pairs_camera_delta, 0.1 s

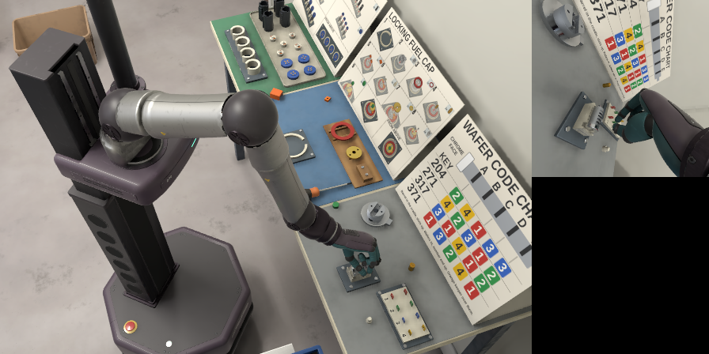R 245 226 1305, 30 89 33, 95 -32 -1, 0, tips 15 38 124, 16 54 125, 7 44 72, -10 41 63, -22 39 57. Base. Camera 1275, -3 -58 -81

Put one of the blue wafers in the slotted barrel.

position x=+37 y=+39 z=-27 rotation rx=+0.0 ry=+0.1 rz=+0.0 grip=+5 thumb thumb_x=+0 thumb_y=-6 thumb_z=+0 index index_x=-1 index_y=+7 index_z=+0 middle middle_x=+0 middle_y=+0 middle_z=+2 ring ring_x=+0 ring_y=-1 ring_z=+2 little little_x=+0 little_y=+0 little_z=+1 | base forward=+0 left=+0 turn_left=+0.0
